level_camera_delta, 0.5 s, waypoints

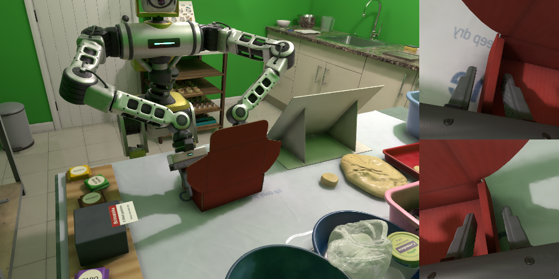R -20 556 698, 29 82 -50, -87 0 -50, 35. L 163 568 799, 28 82 -50, -87 0 -49, 35. Base. Camera 606, 2 48 88, 100 -3 0

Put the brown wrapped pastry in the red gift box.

R433422505507503503500 L493425516501500500500 B500500500
